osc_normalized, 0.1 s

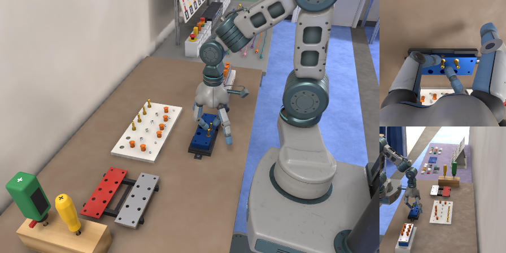R 350 -170 60, 0 0 -100, 66 75 0, 18, tips 0 -18 157, 103 0 153, 0 19 157, -103 0 153. Base. Camera 164 562 654, 26 -73 -63, -94 -33 -1

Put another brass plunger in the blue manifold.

[0.000, 0.000, 0.000, 0.000, 0.000, 0.000, 0.72, 0.000, 0.006, 0.000, 0.039, 0.000, -0.037, 0.000, 0.000, 0.000, -0.039, 0.000, -0.037, 0.000, 0.000, 0.000]
